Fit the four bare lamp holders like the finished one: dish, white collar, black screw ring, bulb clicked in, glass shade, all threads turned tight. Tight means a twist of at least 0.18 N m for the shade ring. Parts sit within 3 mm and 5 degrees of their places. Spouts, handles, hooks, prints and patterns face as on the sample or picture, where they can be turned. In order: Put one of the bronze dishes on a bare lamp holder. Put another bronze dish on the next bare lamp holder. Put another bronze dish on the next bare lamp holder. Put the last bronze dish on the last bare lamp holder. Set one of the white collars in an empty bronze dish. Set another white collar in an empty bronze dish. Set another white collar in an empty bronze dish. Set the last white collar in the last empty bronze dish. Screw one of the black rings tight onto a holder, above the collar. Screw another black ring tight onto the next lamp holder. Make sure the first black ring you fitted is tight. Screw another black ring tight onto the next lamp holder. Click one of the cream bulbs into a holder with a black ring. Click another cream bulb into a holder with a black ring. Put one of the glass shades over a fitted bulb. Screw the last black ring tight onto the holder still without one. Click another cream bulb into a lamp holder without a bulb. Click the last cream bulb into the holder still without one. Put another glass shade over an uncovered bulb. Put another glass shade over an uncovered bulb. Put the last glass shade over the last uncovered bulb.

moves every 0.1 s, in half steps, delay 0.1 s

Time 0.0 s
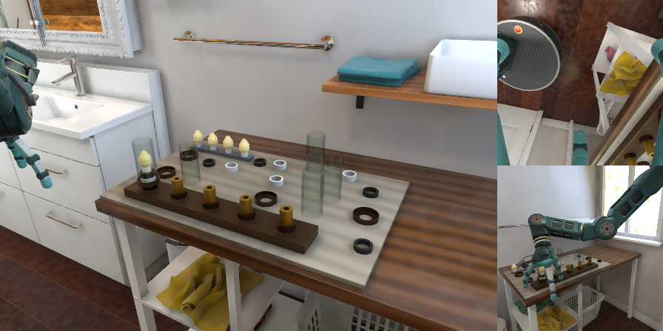C526 R374588429500600500569500572148t500416653i573542653m427542653e411535381

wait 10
R502506503502494506500t500506500i495497500m505497500
R506510508504486509500t500512500i490494500m510494500
R508514512506482513500t500511500i490494500m510494500
R506514513507480514500t500509500i491495500m509495500
R506518513508476519500t500506500i491495500m509495500
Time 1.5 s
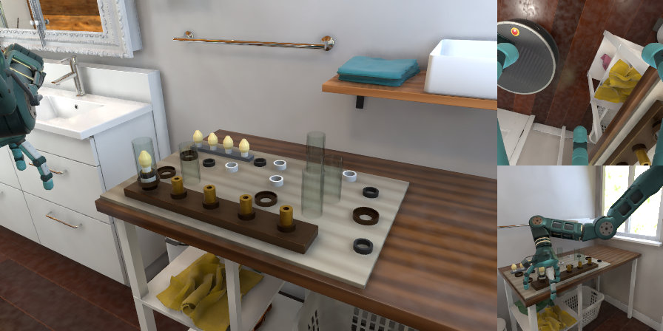C526 R374590431494600502563502578130t500426653i564537653m436537653e412535381

R509518513507474522500t500505500i491495500m509495500
R508518512509474525500t500505500i491495500m509495500
R507518510511474524500t500507500i491495500m509495500
R507516507512474526500t500508500i491495500m509495500
R508514504512474526500t500508500i490494500m510494500
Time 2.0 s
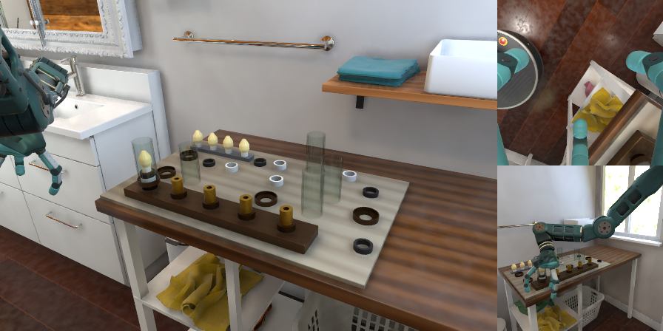C526 R376594434475597506544506589107t500435653i552530653m448530653e417535383

R508512502512476526500t500508500i490494500m510494500
R508510502513478527500t500508500i496498500m504498500
R509510499513478527500t500508500i496497500m504497500
R509508496515480526500t500508500
R511506495516482528500t500503499i494497499m506497499
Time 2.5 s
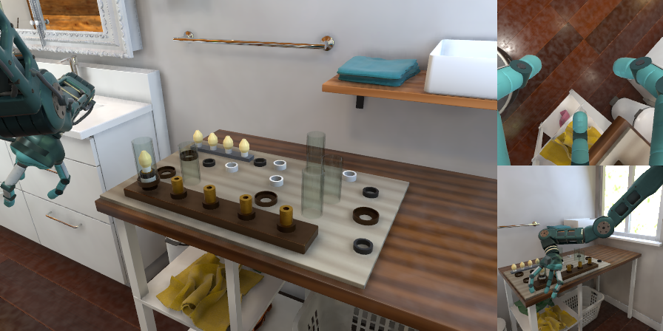C526 R377598435449585508520502598080t500449653i540523653m460523653e422535384

R513506494519482528500t500515497i478488494m522488494
R516506492520482527500t500504500i499500500m501500500
R519508490520484527500m495503501
R520510487522486526500
R525514483525488524500
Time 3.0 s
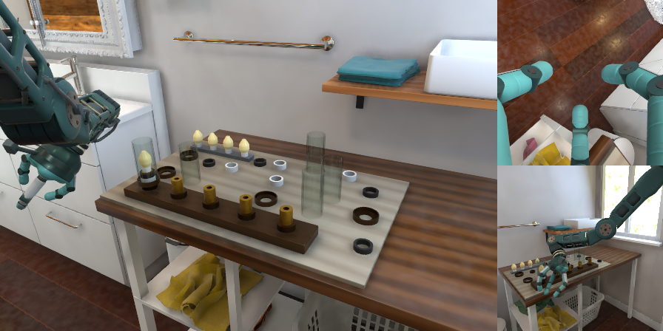C526 R380599433429570511506490599056t500459652i529517651m471517651e428538381

R534524480530494516500i502501500
R542534480532500508500
R546538482528510496500
R546536486523518485500
R544528490516524477500
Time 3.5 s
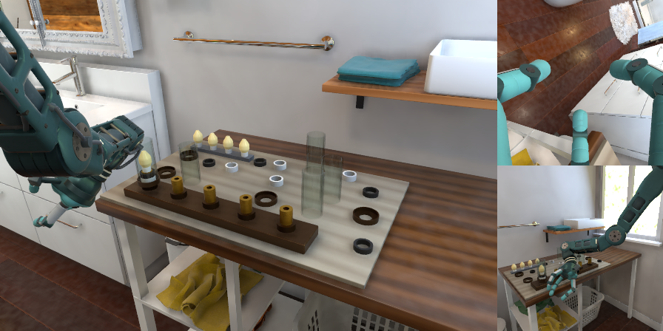C526 R390606429420555525504464593070t500457653i537521653m463522653e434547368

R543518493511526473500
R549510491510524472500
R553504486512520471500
R559500480513510470500
R563496475513496470500
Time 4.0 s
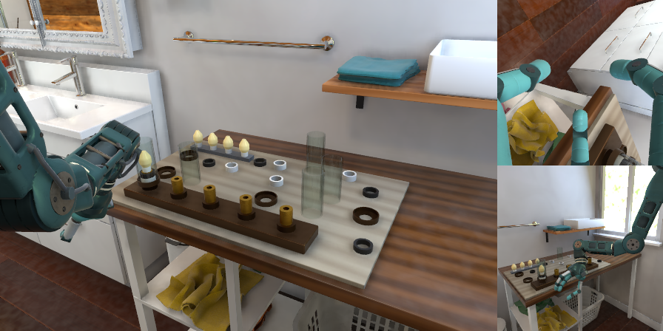C526 R403611426442567547512450586070t500457653i537522653m462522653e434554349

R561498472510482472500
R554500469505474475500
R548502468501470480500
R550504467500468481500
R552502463498466482500
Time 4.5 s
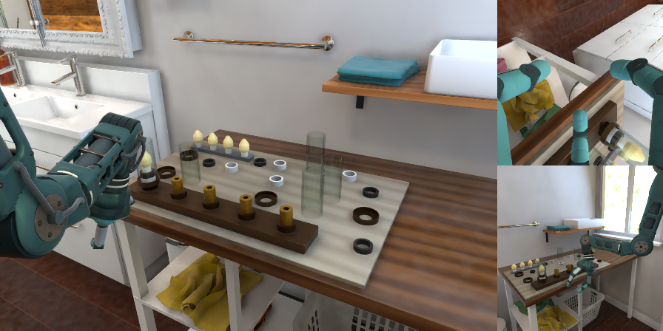C526 R418610420452575546489443581070t500457653i537522653m462522653e435556342

R556500458497466485500
R566496454499468484500
R578492451501470480500
R587488450506472477500
R591484449508476476500
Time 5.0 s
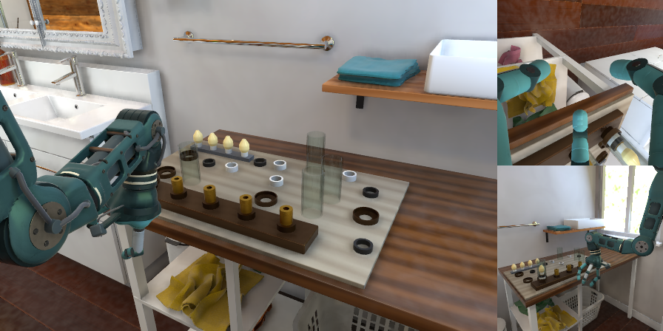C526 R434610408452582531457448574070t500457653i537522653m462522653e436556339

R590480448507480471500
R590476450505482468500
R588474452499480469500
R586474453493478471500
R580474454487478473500
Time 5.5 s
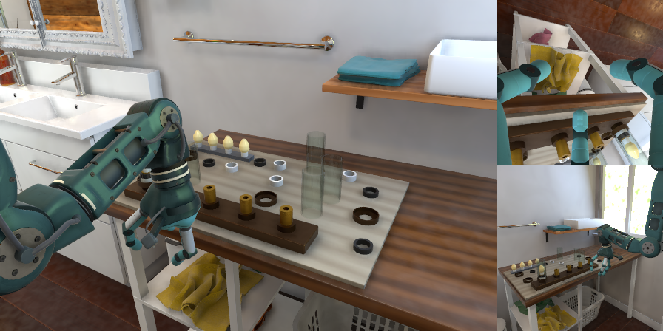C526 R460605393469592525429460558070t500457653i537522653m462522653e435557332

R577472457482478473500
R575472458481478474500
R573472459482478476500
R566474459485480477500
R556478465488484479500
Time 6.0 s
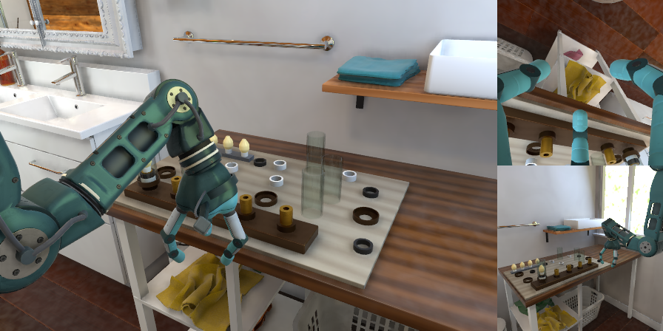C526 R482598380488599507412486546070t500457653i537522653m462522653e436557333

R540484474492488484500
R525490483496492491500
R513496494498496494500
hold
R500500500
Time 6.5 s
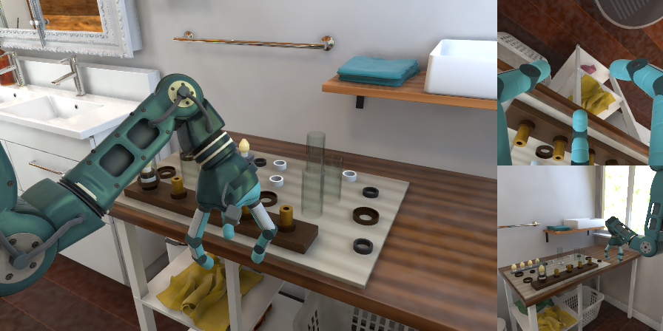C526 R492594374500600500407500537070t500457653i537522653m462522653e436557332

hold
R500500500 B500500501
B500500508
B500500522
B500500538
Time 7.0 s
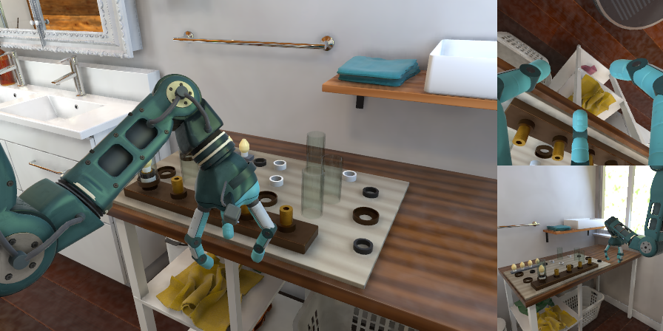C526 R491594374500600499407500536070t500457653i537522653m462522653e436557332

R499500503 B500500552
B500500563
R496500502 B500500570
B500500573
B500500572
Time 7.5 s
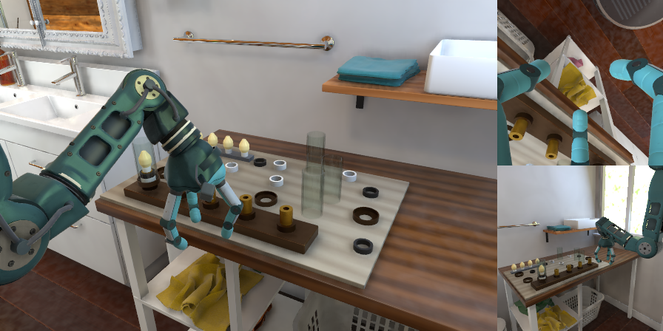C526 R478594388500600500402500518070t500457653i537522653m462522653e432557335

B500500568
B500500559
B500500548
R502500500 B500500534
B500500518
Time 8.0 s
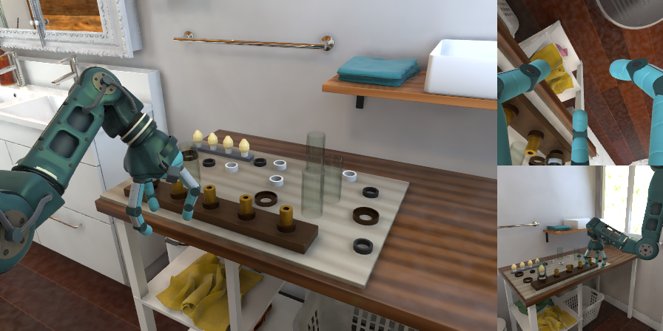C526 R458594400501600500400501493070t500457653i537522653m462522653e426557337

B503500506
R502500500 B512500501
B525500502
R503502506 B539500505
B549500507
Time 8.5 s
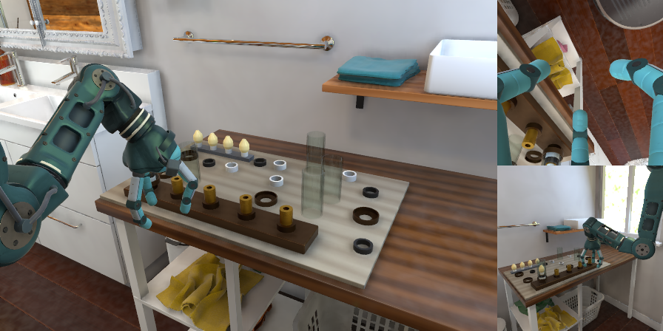C526 R457594404501600500400501491070t500457653i537522653m462522653e427557342

B557500509
B562501509
B564501510
B562501508
B558500507
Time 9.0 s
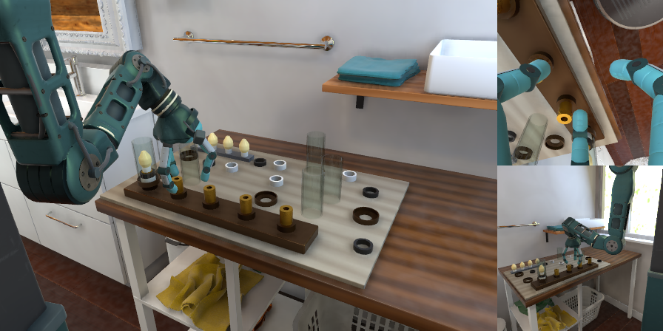C526 R463594436500600500401500487070t500457653i537522653m462522653e434557372

B551500506
B541500506
B529500505
B516500503
hold
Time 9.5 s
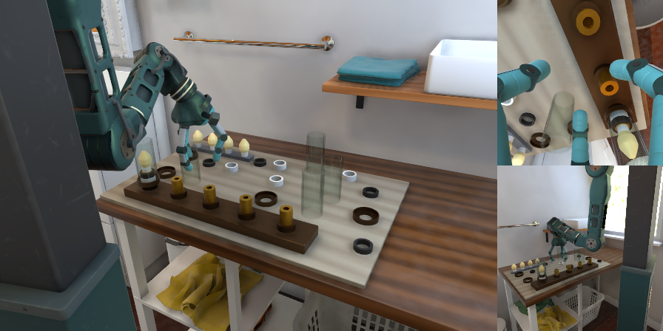C526 R467594462500600499401500485070t500457653i537522653m462522653e440557396

hold
hold
hold
hold
hold
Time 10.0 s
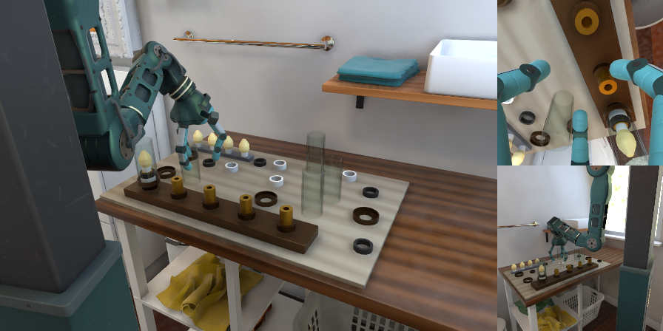C526 R467594461500600500401500485070t500457653i537522653m462522653e440557397

hold
hold
hold
R489496513500494500500
R478494531500486500500
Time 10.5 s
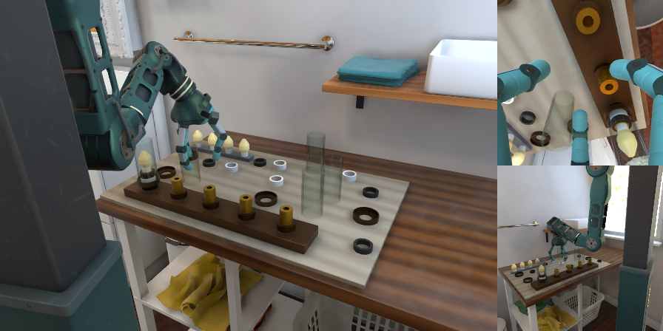C526 R467594462500600500401500485070t500457653i537522653m462522653e440557397

R467490548500478500500
R459486558500470500500
R455484562500466500500
R455484562500464502500
R455486564500462502500
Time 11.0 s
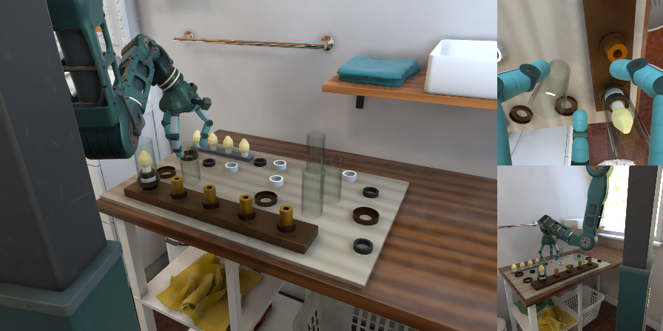C526 R458591474501600500407501464070t500457653i537522653m462522653e440556406

R456490568500462500500
R450500577502468500500
R442516579502476502500
R440536575500486502500
R441554565500494500500
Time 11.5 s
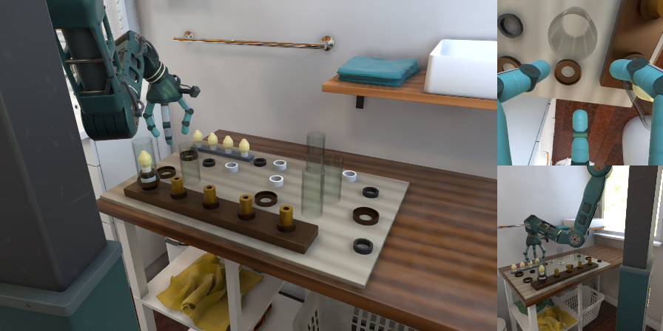C526 R443592495500600499423500436070t500457653i537522653m462522653e437552420

R453566549502488500500
R466570532502478500500
R483562513502470502500
R496548502502464502500
R504538496502466502500
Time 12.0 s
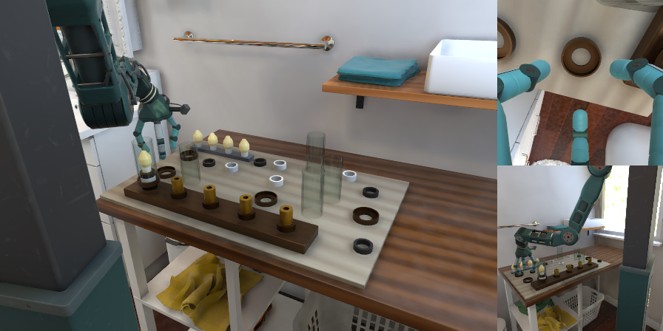C526 R433608505500600499436500423070t500457653i537522653m462522653e433549427

R504532496502472500500
R504526496502482500500
R502522498500488500500
R502514498
hold
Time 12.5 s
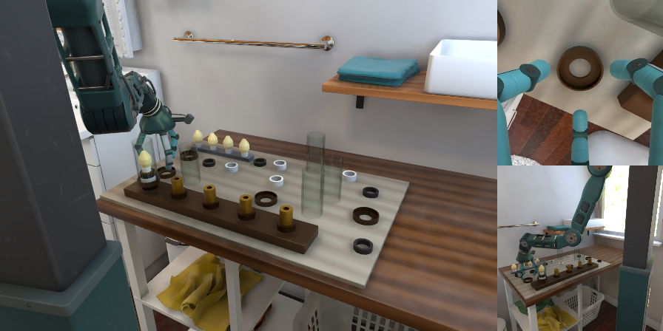C526 R434615504500600499453500412070t500457653i537522653m462522653e435551424

hold
hold
R502512500
R504526500t500503500i497499500m503499500
R502532500
R502530500t500506499i492496499m508496499
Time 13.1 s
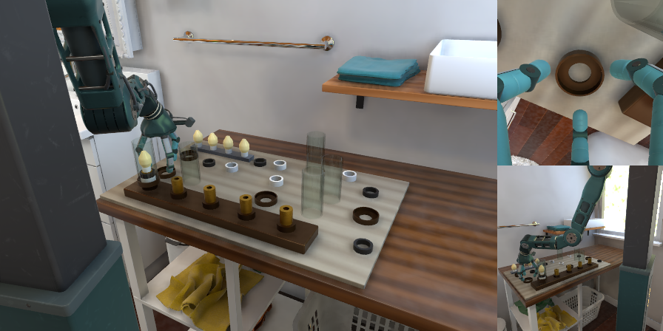C526 R435618504500600500453500412069t500457653i537521653m463522653e435550424

R500522500t500504500i496498500m504498500
R500512500t500505500i496497500m504498500
R500504500t500504500i496498500m504498500
Rt500502500
Rt500503499
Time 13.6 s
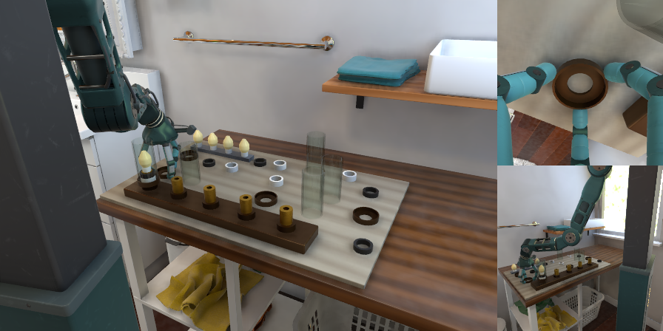C526 R435623504500600500453500412056t500464653i531518653m469518653e435550425

Rt500507498i491495497m508495497
Rt500512496i486492495m514492495
R500498500i486492495m514492495
R500492500t500511497
R498480500
R498468500500504500500
R494446498500516500500
R490426499500528500500
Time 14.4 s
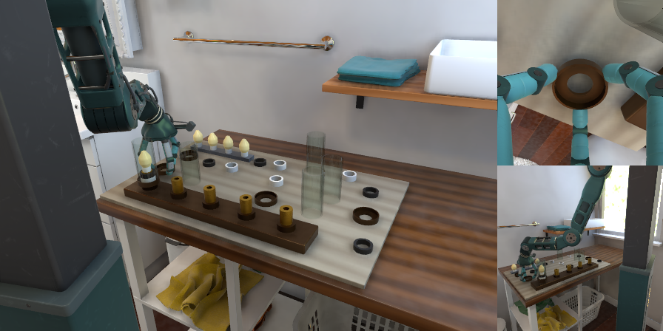C526 R435619504500600500452500413053t500465652i530517652m470518652e435550424

R492412496500534500500
R501406490500534500500
R525408479500522500500
R548416469
R566434454498492500500
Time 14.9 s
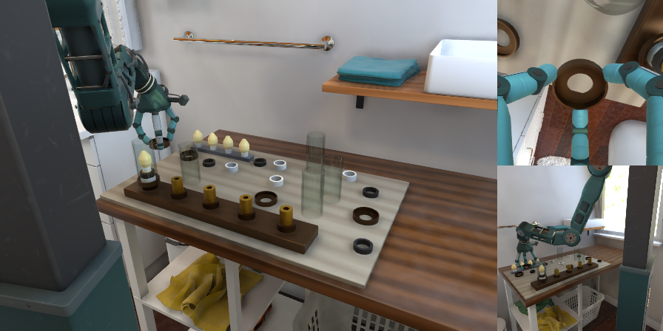C526 R435597502500600501431501428053t500465652i530517652m470518652e434550424

R575452442498480500500
R574476428498472500500
R568496418500468500500
R555514411500468500500
R541528408500472498500
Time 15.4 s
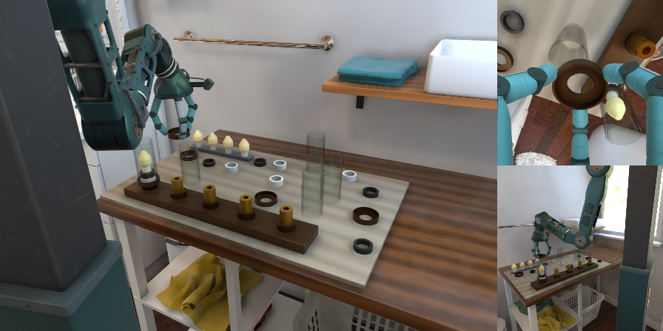C526 R452586488500600500442500418053t500465652i530517652m470518652e440555410

R517540411498484498500
R492546420
R471548441500510500500
R460546464500518500500
R471540484500514500500
